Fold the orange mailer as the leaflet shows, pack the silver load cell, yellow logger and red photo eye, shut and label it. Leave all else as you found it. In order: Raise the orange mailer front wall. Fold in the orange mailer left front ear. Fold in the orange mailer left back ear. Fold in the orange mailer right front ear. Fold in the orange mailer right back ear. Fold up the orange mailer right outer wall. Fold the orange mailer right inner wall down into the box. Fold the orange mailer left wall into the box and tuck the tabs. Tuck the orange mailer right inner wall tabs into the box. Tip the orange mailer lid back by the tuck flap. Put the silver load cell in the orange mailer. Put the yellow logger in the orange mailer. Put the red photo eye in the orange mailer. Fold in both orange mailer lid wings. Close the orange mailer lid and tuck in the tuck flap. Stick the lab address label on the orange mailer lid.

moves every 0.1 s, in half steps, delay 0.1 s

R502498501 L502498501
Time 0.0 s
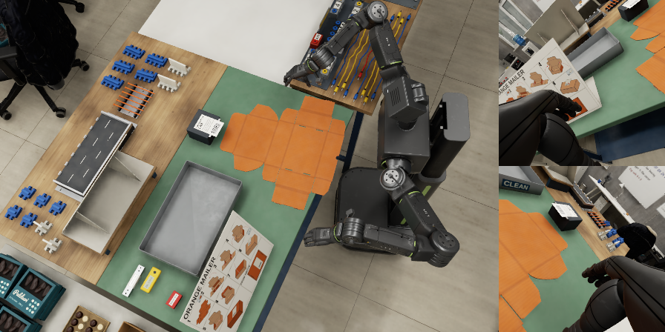C565 R521920536500600500401500513081t513490603i518589604m503590605r489590602l476588586e599876586 L535913364500600500599500487081t513510603i518411604m503411605r489410602l476412586e629884346

R502496501 L502496501
R502488501e500488500 L502486501e500488500
R502474501e500474500 L502474501e500474500
R502460501e500460500 L503460499e500460500
R503448499e500452500 L503448499e500454500
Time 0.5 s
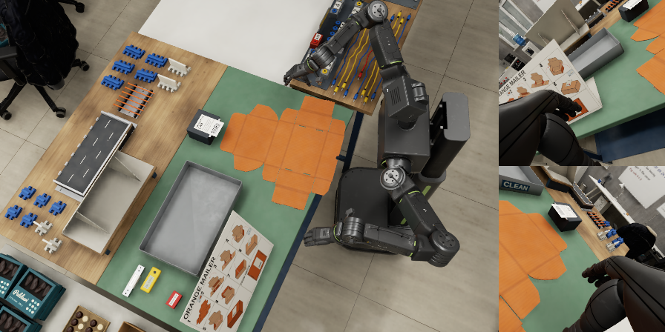C565 R521918536500600500401500513081t513490603i518589604m503590605r489590602l476588586e599874586 L535911364500600500599500487081t513510603i518411604m503411605r489410602l476412586e629883346

R503440499e500448500 L503440499e498450499
R502438501e500446500 L502438501e498448499
R502440501e500446500 L504440502e498446499
R504444502e500446500 L504444502e500446500
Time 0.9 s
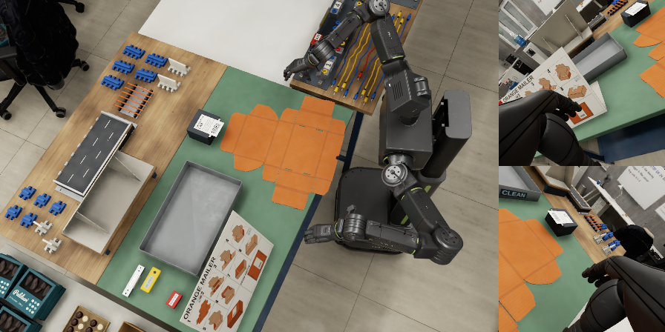C565 R521908536500600500401500513081t513490603i518589604m503590605r489590602l476588586e599865586 L535902364500600500599500488081t513510603i518411604m503411605r489410602l476412586e629874346

R504446502e500446500 L504446502e500446500
R504448502e500446500 L502446501e500446500
R502448501e500446500 L502446501e500446500
R502448501e500448500 L502446501e500446500
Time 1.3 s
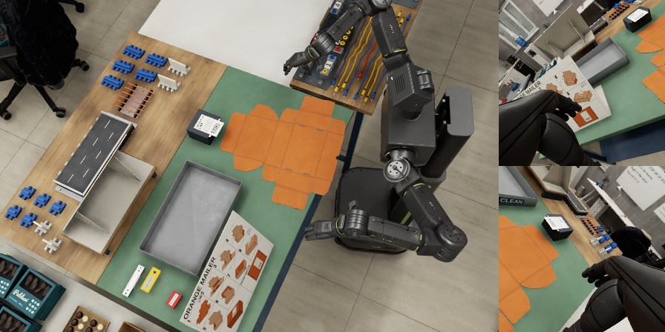C565 R521899536500600500401500513081t513490603i518589604m503590605r489590602l476588586e599856586 L535892364500600500599500487081t513510603i518411604m503411605r489410602l476412586e629865346

R502446501e500448500 L502448501e500448500
R503448499e500448500 L502448501e500450500
R503448499e500450500 L502448501e500450500
R503450499e500452500 L504450502e500452500
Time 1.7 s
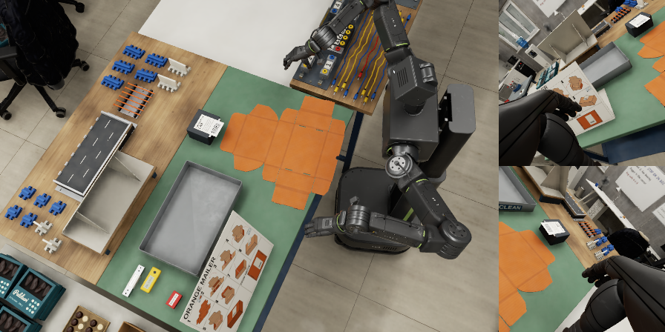C565 R521890536500600500401500513081t513490603i518589604m503590605r489590602l476588586e599846586 L535883364500600500599500488081t513510603i518411604m503411605r489410602l476412586e629855346

R502452501e500452500 L504452500e500452500
R502452501e500452500 L504452500e500452500
R504452502e500452500 L502452501e500452500
R504458502e499454502 L502458501e500452500
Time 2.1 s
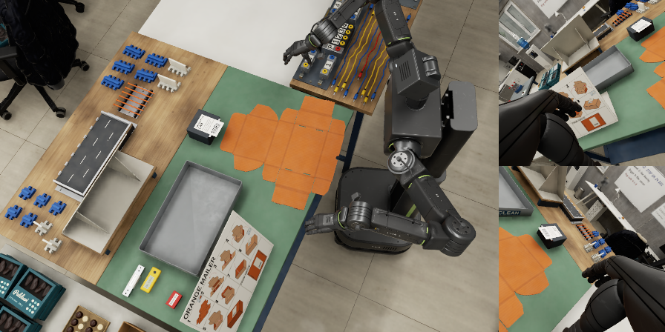C565 R521881536500600500401500513081t513490603i518589604m503590605r489590602l476588586e599838586 L535874364500600500599500488081t513510603i518411604m503411605r489410602l476412586e629847346

R502470501e499462502 L502470501e503458499
R502484501
L502492501
hold
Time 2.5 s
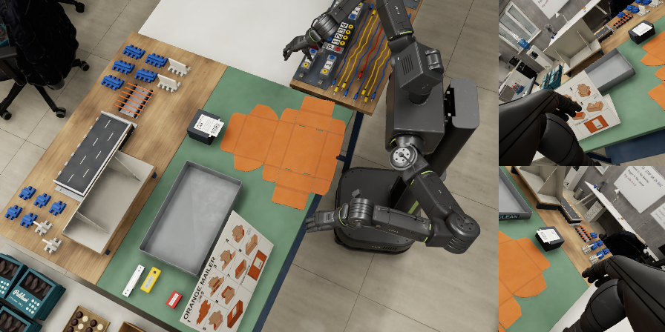C565 R521875536500600500401500513081t513490603i518589604m503590605r489590602l476588586e599831586 L535869364500600500599500487081t513510603i518411604m503411605r489410602l476412586e629840346

hold
hold
hold
B497505496
B491515489
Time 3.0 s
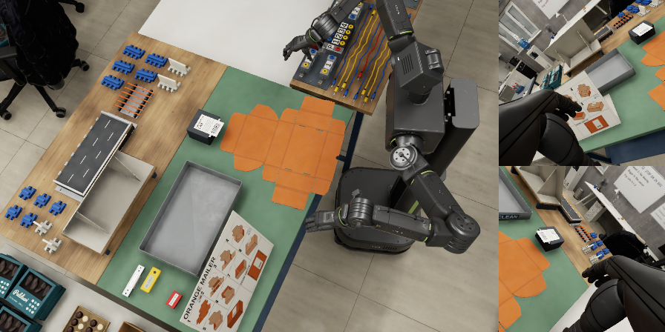C565 R521875536500600500401500513081t513490603i518589604m503590605r489590602l476588586e599831586 L535868364500600500599500487081t513510603i518411604m503411605r489410602l476412586e629839346

B485526481
B480536474
B475544468
B471550463
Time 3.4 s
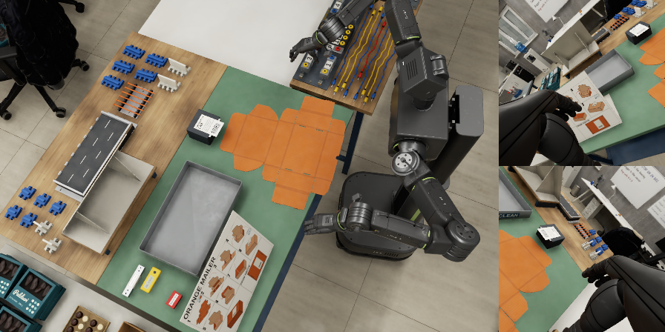C565 R529875532500600499402500518081t513490603i518589604m503590605r489590602l476588586e610831577 L534868360500600500598500482081t513510603i518411604m503411605r489410602l476412586e628840336

B470554460
B469556458
B469556459
B470553461
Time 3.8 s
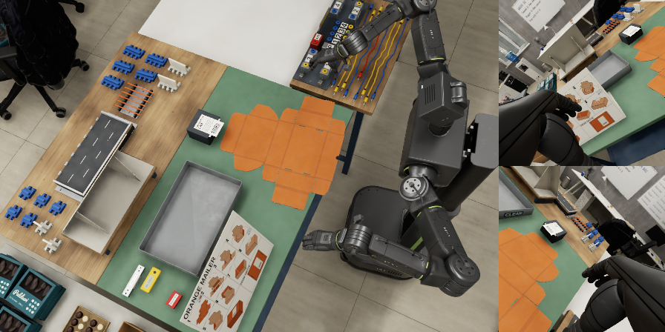C565 R547875518500600500404500529081t513490603i518589604m503590605r489590602l476588586e632831554 L532868346500600500596500471081t513510603i518411604m503411605r489410602l476412586e621839312

B473549464
B476543468
L502498505 B480534474
B486524482
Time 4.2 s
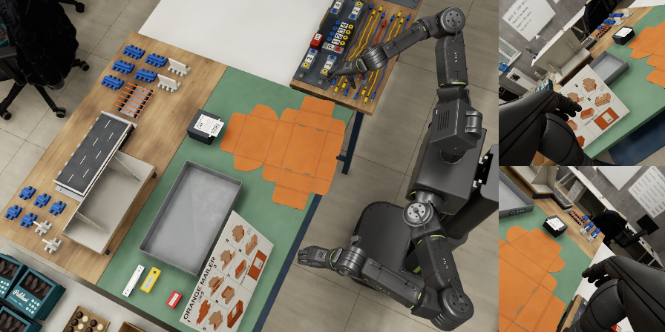C565 R562875503500600500408500540081t513490603i518589604m503590605r489590602l476588586e650831530 L528868334500600500592500460081t513510603i518411604m503411605r489410602l476412586e613839291

B492514489
hold
hold
hold
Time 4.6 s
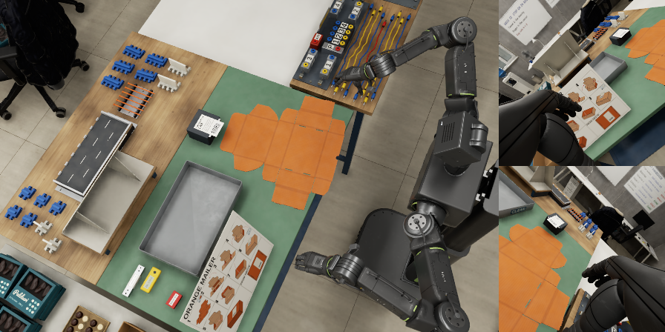C565 R567875498500600500410500543081t513490603i518589604m503590605r489590602l476588586e657831522 L526868331500600500590500457081t513510603i518411604m503411605r489410602l476412586e610839284

hold
hold
hold
hold
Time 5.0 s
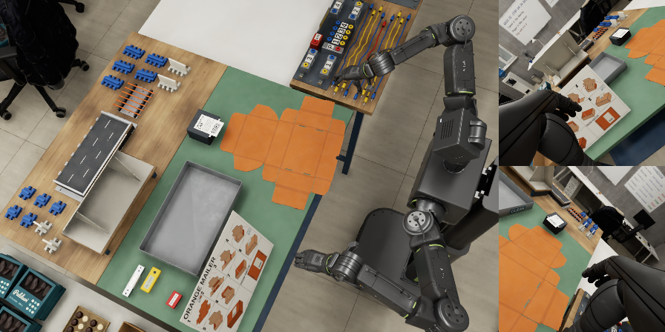C565 R566875499500600500410500543081t513490603i518589604m503590605r489590602l476588586e656831522 L526868332500600500590500457081t513510603i518411604m503411605r489410602l476412586e610839285

hold
hold
R491528513500498500500 L492526539500498500500
R479556522501498498500 L481554576498496499500
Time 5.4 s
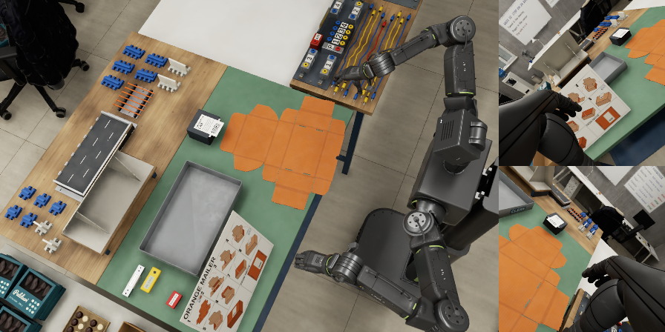C565 R566875499500600500410500543081t513490603i518589604m503590605r489590602l476588586e656831522 L526868331500600500590500457081t513510603i518411604m503411605r489410602l476412586e610839285

R469578531502496496500e470534513 L473576606499496497500
R465584535502496496500e466542516 L469582615499496497500
R465584535501496498500e468550517 L469584618501496498500
R467582535501496498500e467548514 L471582614501496498500
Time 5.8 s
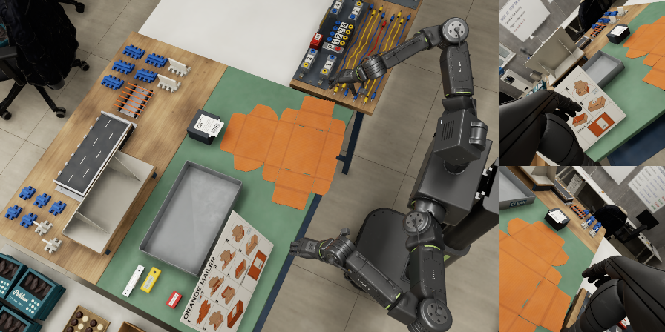C565 R561887503502600501409502541081t513490603i518589604m503590605r489590602l476588586e651836524 L522879346502600499591498459081t513510603i518411604m503410605r489410602l476412586e597840286

R470582534501496498500e467540509 L472582613501496498500
R468580533501496498500 L472582610501494498500e352692562
R469580531501496498500 L472580610e375654578
R468578530501496498500 L473576611500496500500e398592586
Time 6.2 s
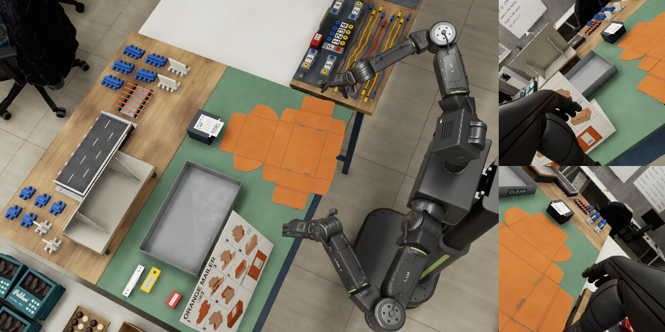C565 R555901510504600501408503539081t513490603i518589604m503590605r489590602l476588586e646843526 L516894366504600499592496462081t513510603i518411604m503410605r489410602l476412586e571863292

R471578532501496498500e461538501 L474574614497496501500e410550590
R470578534501496498500e461546501 L474576614498496499500e419538593
R470582534501496498500 L471580614498496499500e425526596
R466582534501496498500 L470582613498496499500e431512597
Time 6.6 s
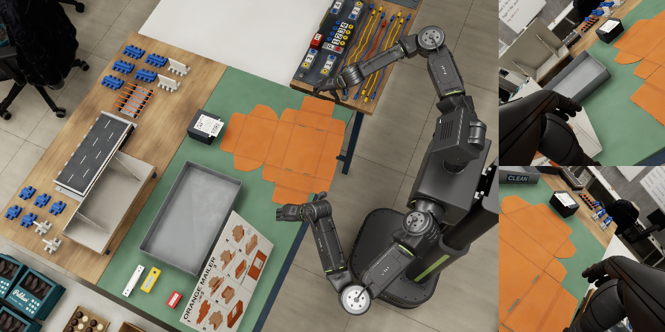C565 R549915515506600501407505537081t513490603i518589604m503590605r489590602l476588586e639849526 L511908386505600499593495465081t513510603i518411604m503410605r489410602l476412586e554876307

R466582534501496498500 L471582612498496499500e435494601
R466582534503496499500 L469582611498496499500e440486609
R468582533503496499500 L470580609498494499500e450496612
R468582533503496499500 L468580608e462518618
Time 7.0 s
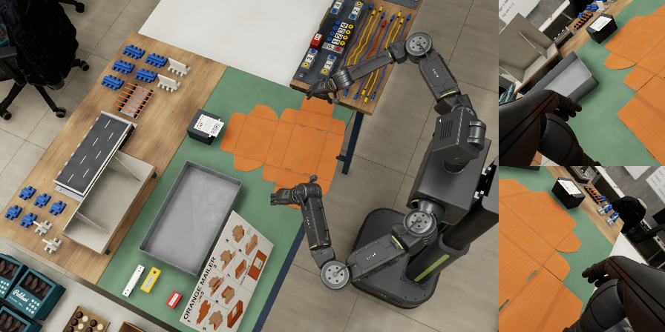C565 R543930521508600502406507534081t513490603i518589604m503590605r489590602l476588586e631856525 L505923406507600498594492467081t513510603i518411604m503410605r489410602l476412586e542877325

R467580532501496498500 L471588603500496500500e476536615
R465580531501496498500 L477598592501496498500
R465580531501496498500 L488614564
R465578531503496499500 L500626530
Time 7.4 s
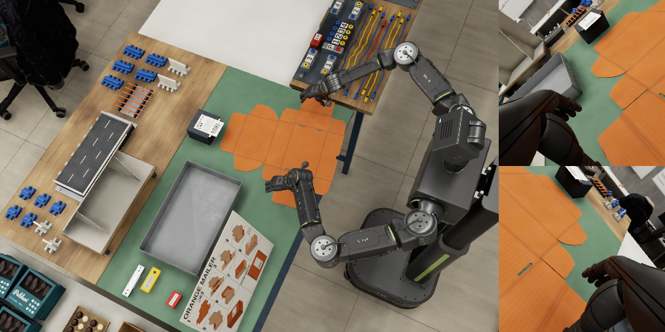C565 R537945527510600503406508532081t513490603i518589604m503590605r489590602l476588586e622864521 L500938425509600497595491469081t513510603i518411604m503410605r489410602l476412586e537882345

R476558523503496499500 L504600505
L505556496
L501518494
hold
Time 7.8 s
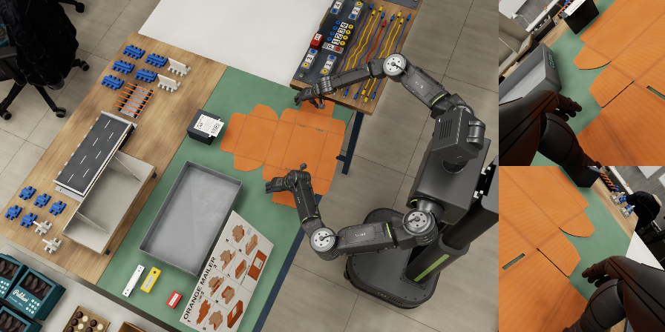C565 R532956532511599504405509530081t513490603i518589604m503590605r489590602l476588586e615873517 L500956430509600497595491470081t513510603i518411604m503410605r489410602l476412586e539891352

hold
hold
hold
R502498496 L502498496
R503496495 L503496495
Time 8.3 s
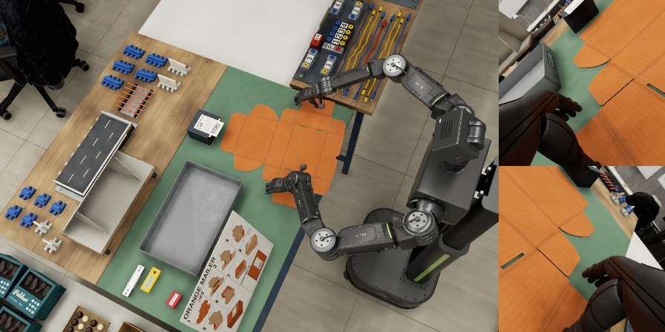C565 R532956532510599504405509530081t513490603i518589604m503590605r489590602l476588586e615873517 L500956429509600497595491470081t513510603i518411604m503410605r489410602l476412586e539891352

hold
hold
hold
L501500498
R505510498 L503510499
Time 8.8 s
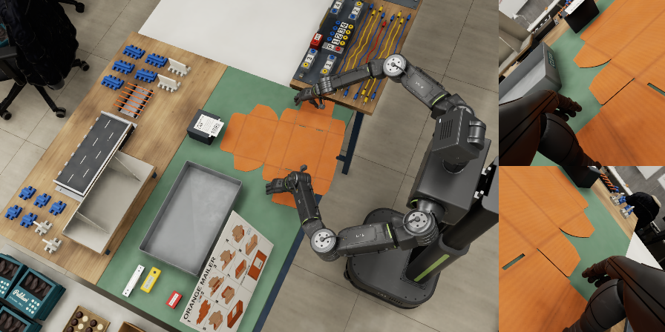C565 R532956532510599504405509530081t513490603i518589604m503590605r489590602l476588586e615873517 L500956429509600497595491470081t513510603i518411604m503410605r489410602l476412586e539891351

R508522498 L504524500
R508524498 L506524501
R506516497 L504518500
R504506497
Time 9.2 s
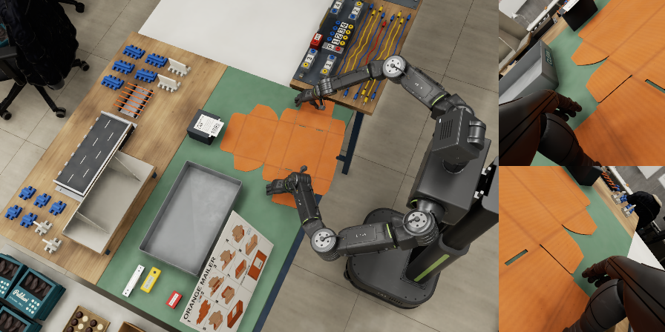C565 R533959532510599504405509530081t513490603i518589604m503590605r489590602l476588586e615875516 L500959429509600497595491470081t513510603i518411604m503410605r489410602l476412586e540892352

R504502497 L504504497
R504502497 L504502497
L504504497
R504502497
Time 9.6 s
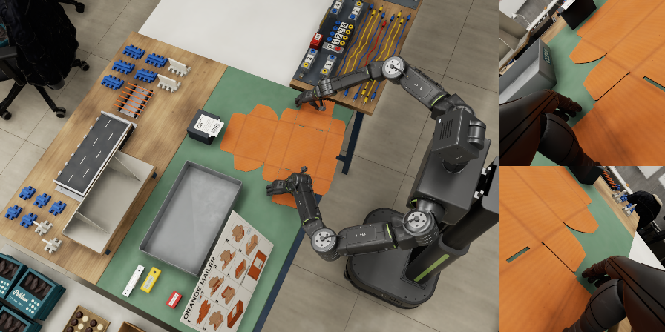C565 R533960532510599504405509530081t513490603i518589604m503590605r489590602l476588586e615875516 L501960429509600497595491470081t513510603i518411604m503410605r489410602l476412586e540893352

R503502499 L501504498
hold
hold
R500502496
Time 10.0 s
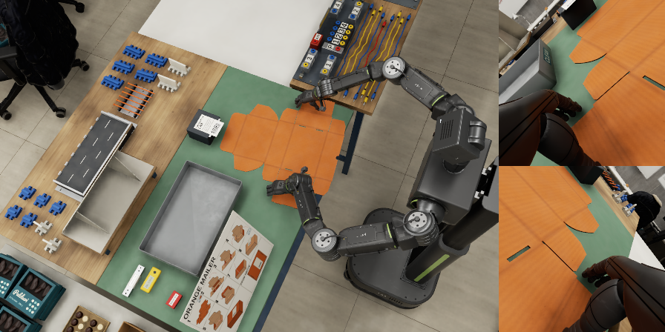C565 R533961532510599504405508530081t513490603i518589604m503590605r489590602l476588586e614876516 L501960429508600498595492470081t513510603i518411604m503410605r489410602l476412586e540893352

R501504494499502497500
R506504489 L506504497
R510504485 L512504495
R516504475 L517504489
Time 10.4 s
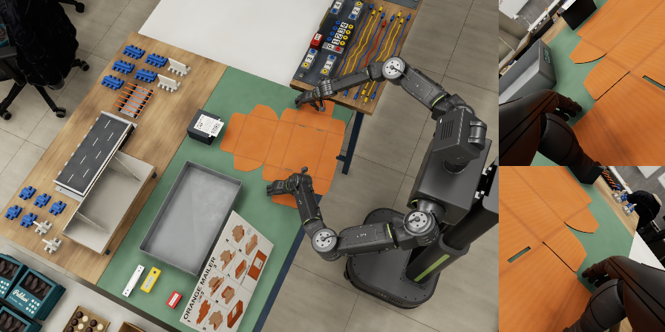C565 R533961531510599504405509530081t513490603i518589604m502590605r489590602l476588586e614876516 L501961429508600498595492470081t513510603i518411604m503410605r489410602l476412586e540893352

R522502464500502500500 L518502480498502499500
R532502447498504499500m502496502 L518502464499504497500m500504502
R539502433498508499500m502495502 L515502449499508497500m500505502
R545502422499510497500m502494502 L511502438499510497500
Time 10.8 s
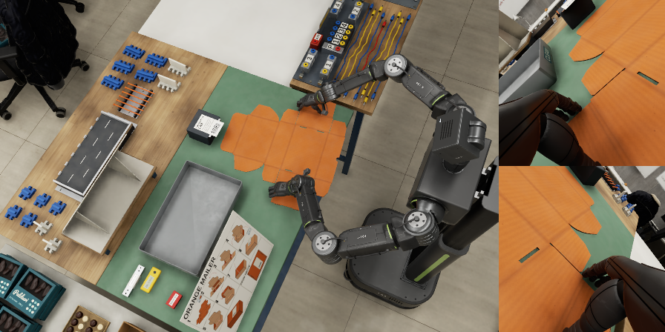C565 R536961526510599504405508532081t513490603i518590604m502593604r489590602l476588586e617874518 L503961426507600497595492469081t513510603i518411604m504407605r489410602l476412586e540894349

R547502419499510497500m502493502 L512504433499510497500m499505501
R545502418499510497500e512498507 L512504433499508497500m499505501
R546504420499510497500m502494501e509498505 L512504433499508497500
R546504420497508496500 L513504434499510497500m498505501
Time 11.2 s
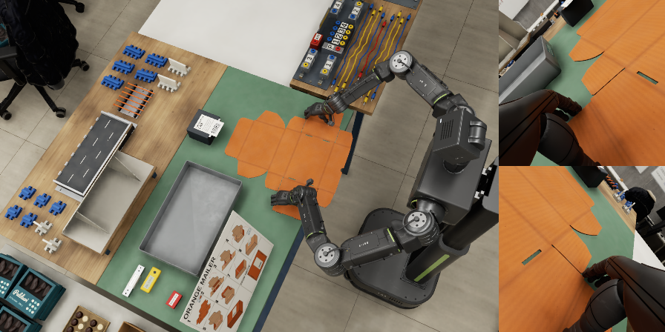C565 R543961513510599504408508537081t513490603i517590604m504590606r489590602l476588586e621873520 L505960416507600497593492463081t513510603i518411604m504409605r489410602l476412586e542892338

R547504423497508496500m501496500 L512504436499510497500e514480446
R538504439496506498500i501498501 L512502449
R528504458 L509502464499504497500
R514502478m500498501
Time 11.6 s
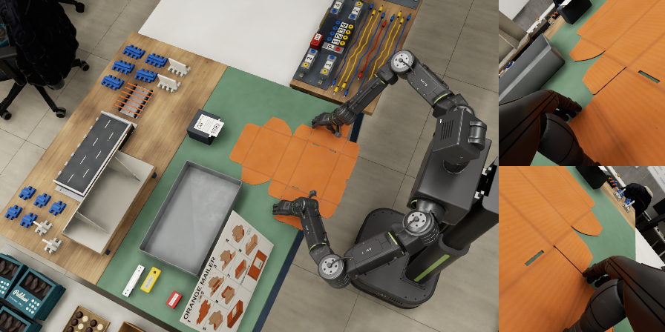C565 R550961501510599503410508542081t513490603i517590604m505588605r489590602l476588586e623874521 L507960406507600497591492458081t513510603i518411604m503411605r489410602l476412586e544889328

R508502490499502497500m499499501
L502504496
L502504496498500499500m500502500
Ri501498501m499499500
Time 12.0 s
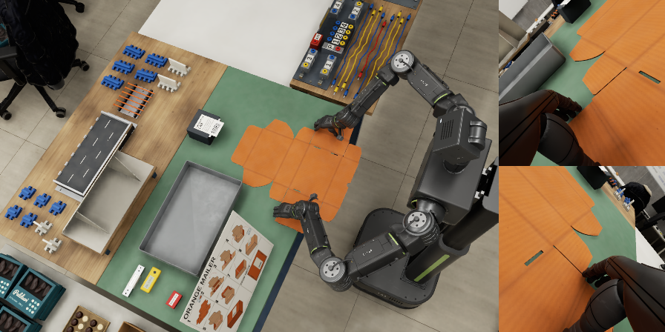C565 R552961498510599503410508543081t513489603i518590604m504589606r489590602l476588586e623874521 L507960404507600497590492457081t513510603i518411604m503412606r489410602l476412586e545888326

hold
R500498500496500498500 L504498500m500501501
R490466506491502500500 L517474507497510501500
R477432513484508500500 L532452517497522505500
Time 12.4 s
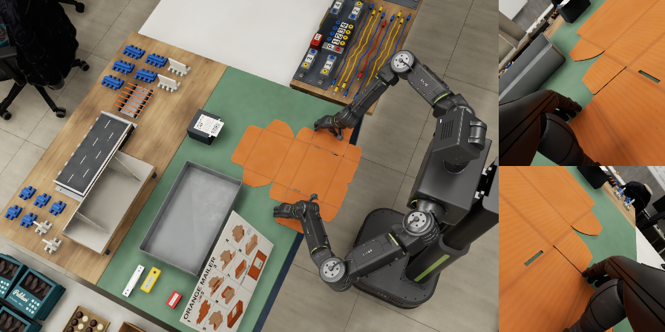C565 R552960498511599502410509543081t513489603i518589604m503588605r489590602l476588586e623874521 L508960404507600496590492457081t513511603i518411604m503411605r489410602l476412586e545888326

R465424517472514505500i500499500m500501500 L550452530498538512500m500499500
R462444523458522509500i499501500 L566470538498548517500
R459466525450526511500 L574490543498554517500m500498499
R458480527446528511500m500501500 L577500547498556517500
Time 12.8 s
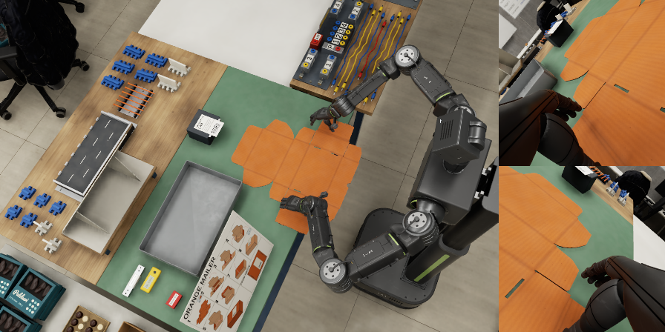C565 R546950501507598483414515549081t513489603i518588604m503589606r489590602l476588586e625869523 L516954409498600494578497438081t513511603i518411604m503411606r489410602l476412586e545886325

R458486527446528511500e502512501 L575502546497556519500e495508518
R459490525448528512500e499518497 L575502546497556519500e491504520
R459488525447528514500e497526496 L576500544497556519500
R460490523447528514500 L577502542495556518500
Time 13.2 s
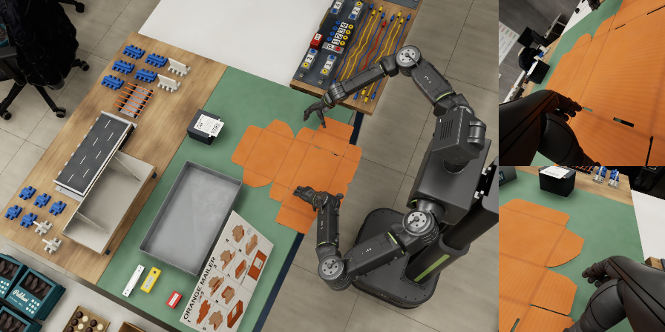C565 R537947504495588452422527556081t513489603i518589604m503589606r489590602l476588586e627871523 L528954417485599494553503415081t513511603i518411604m503410605r489410602l476412586e544888327

R462490523447528514500 L575502541497556519500
R462492523447528514500 L574500543498556517500
R462494523448528512500 L574502543498556517500
R462494520448528512500 L573506542498556517500
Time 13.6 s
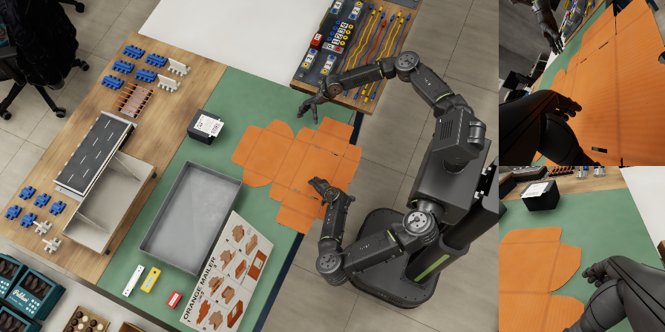C565 R530945508479567429429540558081t513489603i518589604m503589606r489590602l476588586e627879522 L541954425473596499520505402081t513511603i518411604m503410605r489410602l476412586e543889332

R461494517446528511500 L566524538498550517500
R461494517446528511500 L556538531497542514500
R461494517445528513500 L538534518498528508500
R461498517448528512500 L518518508
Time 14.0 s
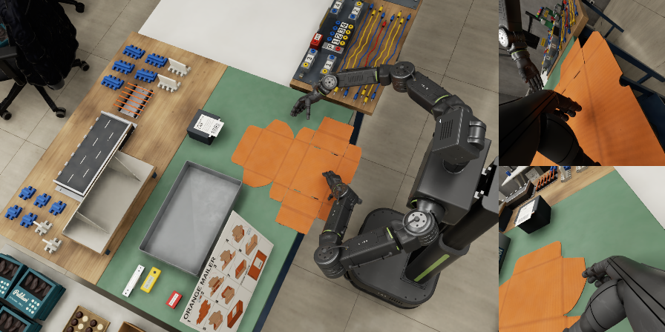C565 R522943511463539416435554554081t513489603i518589604m503589606r489590602l476588586e624889518 L552959432464593506491503400081t513511603i518411604m503410605r489410602l476412586e542892338

R464510516450528511500
R468522512458524511500 L504502497501500503500e500498504
R481522506471516507500 L504512497507500516500e512522495
R492514498 L506524497515500531500e527548488
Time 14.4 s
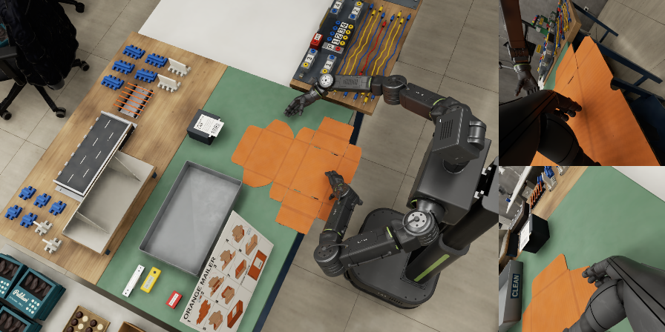C565 R515944515448511415439565546081t513489603i518589604m503589606r489590602l476588586e616898509 L553960433463592508487503401081t513511603i518411604m503410605r489410602l476412586e542893340

L507530495521500541500e540566481
R501498494500502500500 L509528496522500544500e542564482
R492498473 L506520497517500532500
R480500450 L504510497
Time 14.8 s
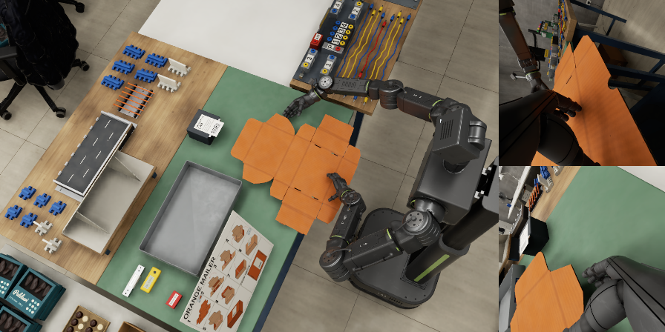C565 R514945514446508416440566545081t513489603i518589604m503589606r489590602l476588586e612899505 L553964433443580517485511402081t512511603i517411604m503410605r489410602l476412586e547902338

R472502434
R470498434
R480480450 Lt502500500
R489462471 L501496498497500496500
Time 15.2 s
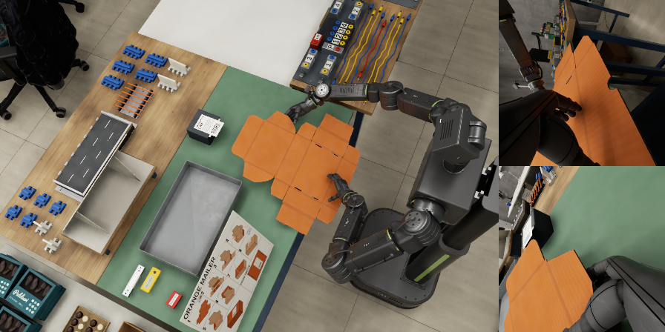C565 R509946504446508416440566545081t513489603i518589604m503589606r489590602l476588586e613901504 L553965433439577519485513402081t512511603i518411604m503410605r489410602l476412586e550905337

R499464490 L498478499490500481500t502500500
R502480496 L494460506483500465500
L479460522486506483500
L459472541496514511500t499500500
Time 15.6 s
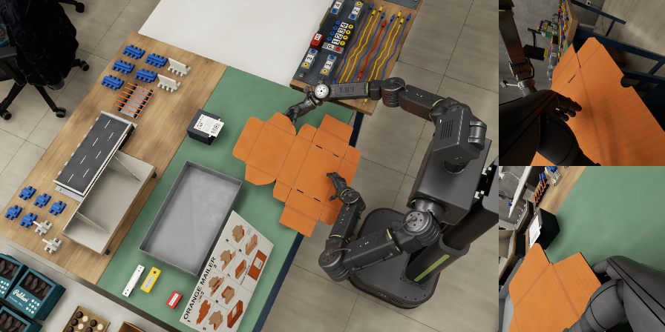C565 R508941502446508416440566545081t513489603i518589604m503589606r489590602l476588586e615899507 L553962433449585514486508401081t513511603i518411604m503410605r489410602l476412586e547901338

L445484554505520537500
L441490557509520546500e493504537
L445502554512520545500e500516537
L451518548510518540500
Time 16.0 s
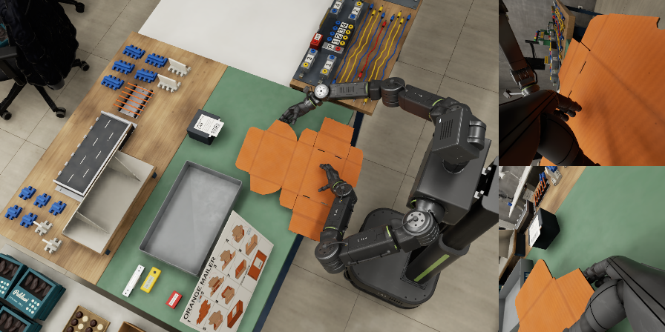C565 R508941502446508416440566545081t513489603i518589604m503589606r489590602l476588586e615899507 L543958442436573522474506404081t513511603i518411604m503410605r489410602l476412586e543898344

L464532533505512528500
R504496497501498503500 L480536516
R510492499502490508500 L493528505
R518486496507482516500 L498518499502500501500
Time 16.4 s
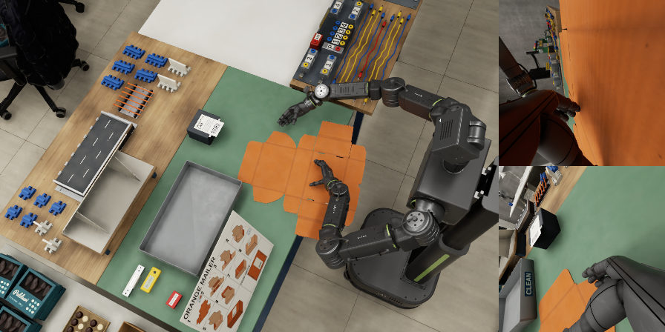C565 R508941502447508416439565545081t513489603i518589604m503590606r489590602l476588586e615899507 L537962448427562529467504406081t509512602i515410604m503410605r489410602l476412586e545902348

R526474494511478522500 Lt506498501i503501500
R536462488513478526500
R548450483512478527500 Lt509497502i504501501
R558446477514480528500 Lt511497502i505502501
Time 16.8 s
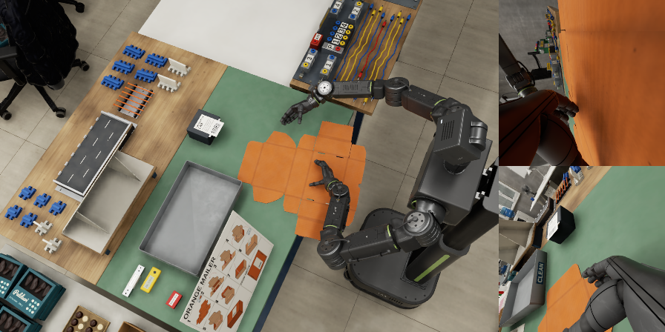C565 R514936500457507410426554540081t513489603i518589604m503590606r489590602l476588586e618900509 L537963448427561530466505406081t506513602i513410603m503410605r489410602l476412586e545903348

R564448476513480530500 Lt512496502i506502501
R563456473512482527500 Lt513496502i507502501
R546472479507486520500 Lt514495502
Lt514494502i507503501
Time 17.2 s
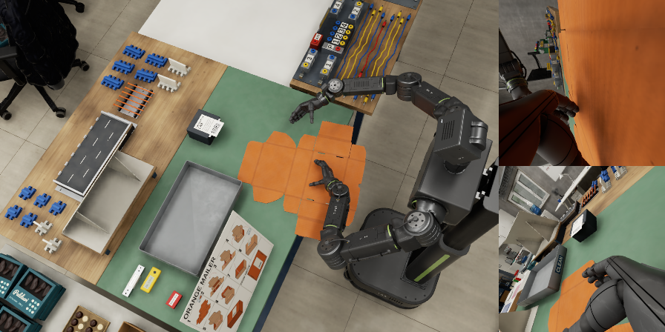C565 R525927496465509407414537535081t513489603i518589604m503590606r489590602l476588586e631901515 L537963448427561530466505406081t508513602i514410603m503410605r489410602l476412586e545903349

R506496497 Lt515494502i508503501
Lt516493503i508504502
Lt516493503i508506503
Lt517492502i508507502
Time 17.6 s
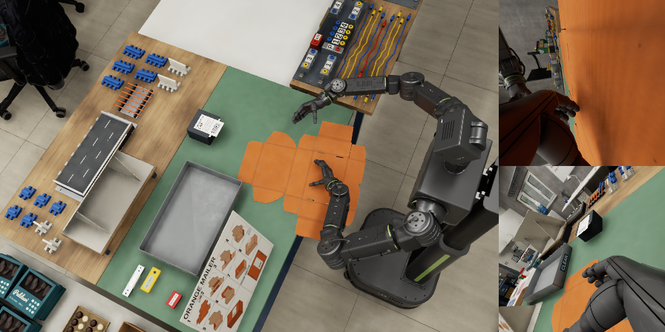C565 R526926495467508406412534533081t513489603i518589604m503590606r489590602l476588586e634902516 L537962449427561530466505406081t509513602i515410603m503410605r489410602l476412586e545903349

Lt517492502i508507502
R499502502 Lt518492502i509507502
Lt518491502i509509503
R497502501 Lt518490502i509511503
